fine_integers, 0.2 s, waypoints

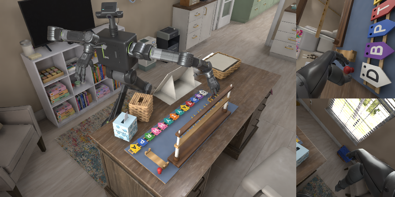R 428 76 1149, 0 0 -100, 100 0 0, 96, tips 15 -12 123, 21 106 124, 4 106 125, -13 107 122, -28 104 102. L -167 761 821, -18 29 -94, -85 -53 0, 34, tips 15 -22 124, 24 -71 125, 6 -72 125, -10 -40 66, -21 -39 60. Base. Camera 1261 887 1838, -70 -35 -62, -43 90 -1
42782,7634,114900,22194,22214,-78,9600,1493,-1203,12306,2112,10565,12424,394,10633,12532,-1255,10668,12163,-2816,10436,10223,-16716,76137,82142,-25730,14171,4523,3423,1493,-2217,12450,2423,-7106,12526,650,-7172,12490,-997,-3986,6569,-2144,-3899,5950,0,0,0

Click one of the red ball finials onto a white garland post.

42773,7653,114900,22193,22216,-82,9600,1492,-1200,12307,2112,10562,12425,393,10631,12533,-1256,10666,12164,-2816,10434,10224,-16573,76166,82173,-25731,14172,4515,3448,1479,-2212,12452,2422,-7125,12526,647,-7178,12487,-1002,-3977,6566,-2090,-3898,5961,1,-1,3
